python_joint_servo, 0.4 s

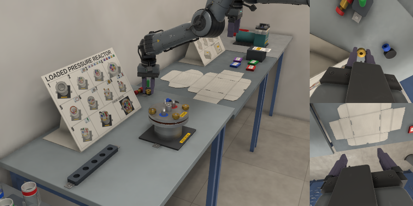R joints -40 12 -7 138 32 -98 -18, 200 -270 1099, 0 0 -100, 0 -100 0, 94. L joints 15 6 -21 58 -29 -67 -24, 457 159 888, 0 0 -100, -94 -34 0, 26. Torso joints 727. Base. Camera -233 1426 1510, 41 -80 -43, -89 -46 1
right.servo_j([-0.700, 0.203, -0.127, 2.410, 0.550, -1.709, -0.317])
right.gripper.move(0.094)
left.servo_j([0.264, 0.107, -0.368, 1.010, -0.508, -1.172, -0.413])
left.gripper.move(0.026)
torso.move(0.727)
base.move(0.000, 0.000, 0.000)

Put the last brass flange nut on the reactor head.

right.servo_j([-0.700, 0.204, -0.128, 2.410, 0.549, -1.709, -0.316])
left.servo_j([-0.034, 0.049, -0.010, 1.543, -0.648, -1.495, -0.230])
left.gripper.move(0.000)
